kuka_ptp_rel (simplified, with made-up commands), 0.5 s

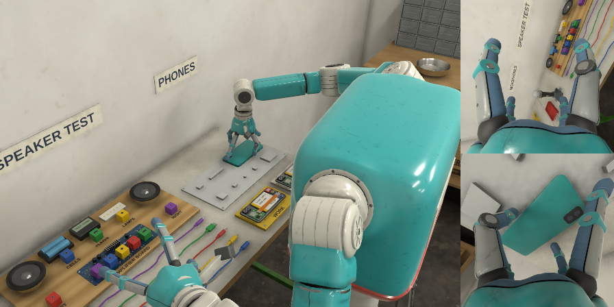R joints 52 49 -55 79 69 -84 42, 517 -323 24, 1 0 -100, 99 -11 1, 76, tips 0 -45 123, 92 0 112, 0 44 123, -93 0 111. L joints -14 34 81 138 -71 92 -129, 231 468 349, 87 -38 -30, -48 -80 -38, 126, tips 0 73 123, 73 0 123, 0 -73 123, -73 0 123. Torso joints 491. Base. Camera -139 823 902, 43 -70 -56, -86 -52 -2

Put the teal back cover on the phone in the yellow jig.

R: PTP_REL {A1 -0.27, A2 -0.44, A3 -0.16, A4 -0.71, A5 -0.33, A6 0.53, A7 -0.32}
R: GRIP(71.8)
R: SET_thumb({thumb_x 0.0, thumb_y 3.2, thumb_z 0.2})
R: SET_middle({middle_x 0.0, middle_y -3.9, middle_z 0.2})
